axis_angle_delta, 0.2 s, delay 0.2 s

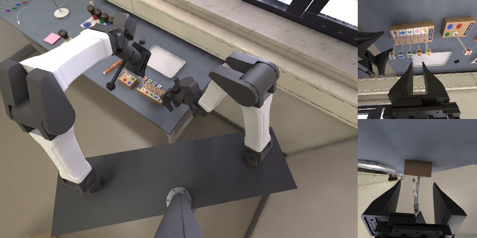R 405 -24 62, 61 65 -45, -73 68 0, 75. L 461 81 194, 33 -30 -90, 67 74 0, 23. Camera 11 -10 741, 38 -6 -92, -17 -99 0

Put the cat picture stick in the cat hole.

right position: -2.3 -2.6 2.3; rotation: 0.66 -0.73 -0.21 0.9
left position: -3.9 2.2 1.4; rotation: 0.50 0.79 -0.34 0.4
